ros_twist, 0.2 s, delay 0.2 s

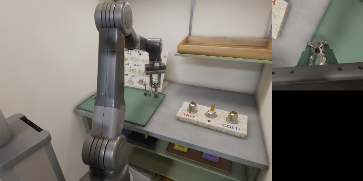R 569 100 173, 0 0 -100, -65 76 0, 31. Camera -201 -345 609, 70 53 -47, 58 -81 -6

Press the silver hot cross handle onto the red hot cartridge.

twist: {linear: {x: 0.048, y: -0.230, z: -0.029}, angular: {x: 0.00, y: -0.01, z: 0.20}}
gripper: {position: 0.020}
